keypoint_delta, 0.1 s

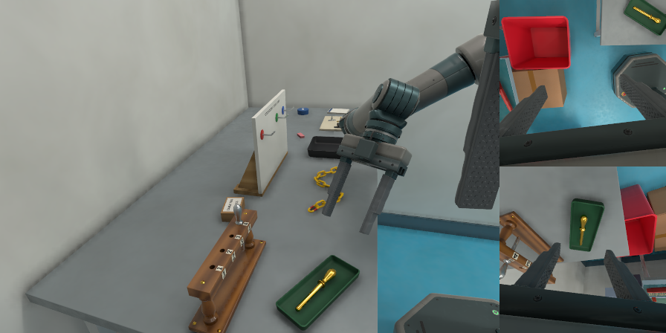R 161 388 503, -45 80 -39, 66 0 -75, 77. L 153 144 140, 0 100 0, 22 0 97, 128. Camera 530, -4 45 89, 100 9 0

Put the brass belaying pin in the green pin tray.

done
